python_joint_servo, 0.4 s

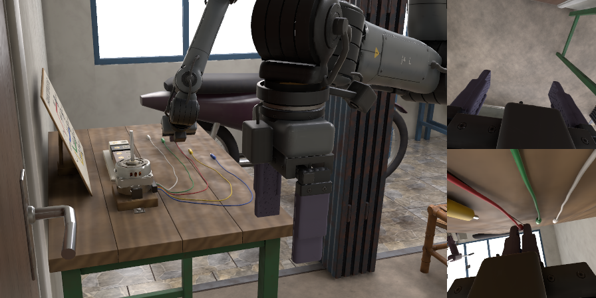R joints 5 54 -67 72 -14 -74 -10, 199 -597 28, -3 -81 -58, 100 -5 1, 8. L joints -15 -3 28 123 14 -109 -41, 285 419 240, 0 0 -100, 0 -100 0, 94. Torso joints 696. Base. Camera 491 868 489, -28 -91 -32, -96 29 1
right.servo_j([0.080, 0.937, -1.177, 1.258, -0.251, -1.292, -0.182])
right.gripper.move(0.008)
left.servo_j([-0.256, -0.049, 0.490, 2.139, 0.241, -1.900, -0.715])
left.gripper.move(0.094)
torso.move(0.696)
base.move(0.000, 0.000, 0.000)

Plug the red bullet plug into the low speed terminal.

right.servo_j([-0.232, 1.008, -0.574, 1.570, -0.550, -1.243, 0.084])
right.gripper.move(0.000)
left.servo_j([-0.255, -0.049, 0.490, 2.140, 0.241, -1.901, -0.715])
